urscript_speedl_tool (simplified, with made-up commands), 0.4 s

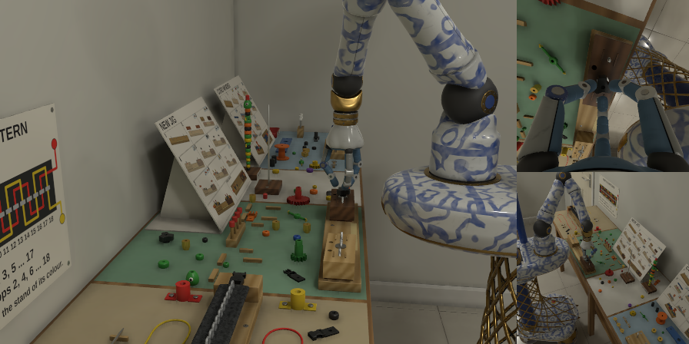R 209 405 1324, 0 100 0, 91 0 -41, 22, tips 0 -19 146, 16 10 147, -17 9 146. Base. Camera 503, 0 27 96, 100 1 0

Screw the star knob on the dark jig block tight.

speedl(in_tool([0.000, 0.000, -0.002, 0.01, -0.01, -2.04]), a=5)
rq_move(212)
set_thumb([0.000, 0.000, 0.000])
set_index([0.003, 0.000, 0.001])
set_middle([-0.004, 0.001, 0.001])
set_base([0.000, 0.000, 0.000])
